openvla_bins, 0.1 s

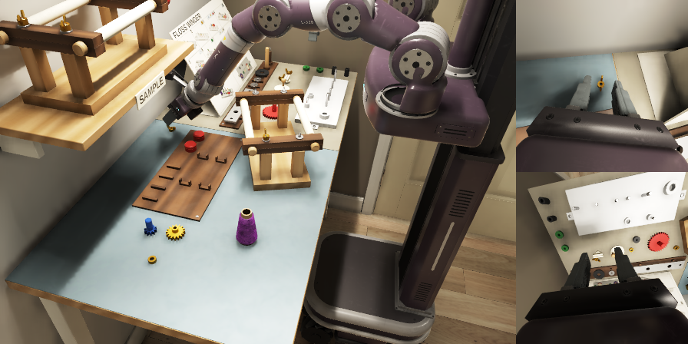R 190 -465 1383, 0 78 63, -26 60 -75, 45. L -256 -168 1236, -57 30 76, 57 -53 63, 39. Base. Camera 700, 1 -78 -63

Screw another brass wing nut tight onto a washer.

128 128 128 128 128 128 123 128 127 128 128 128 128 107 128 128 128
